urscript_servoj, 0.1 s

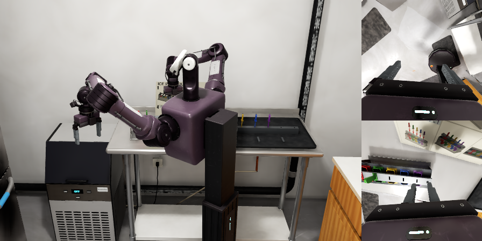R joints -29 130 18 98 -65 33 -21, 473 -359 203, 0 1 -100, -60 -80 -1, 29. L joints -17 139 32 112 -80 40 133, 425 354 287, 1 6 -100, -6 -100 -6, 110. Torso joints 808. Base. Camera -793 1299 1067, 53 -73 -42, -81 -59 0
servoj([-0.5030, 2.2612, 0.3083, 1.7157, -1.1370, 0.5776, -0.3717]) # right
rq_move(187) # right
servoj([-0.2905, 2.4215, 0.5572, 1.9626, -1.3888, 0.7036, 2.3220]) # left
rq_move(0) # left
set_torso([0.808])
set_base([0.000, 0.000, 0.0000])

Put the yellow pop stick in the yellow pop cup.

servoj([-0.5293, 2.2892, 0.3306, 1.7041, -1.1301, 0.5817, -0.3488]) # right
servoj([-0.3159, 2.4200, 0.5391, 1.9269, -1.3760, 0.6987, 2.3103]) # left
set_base([-0.043, -0.035, -0.0982])
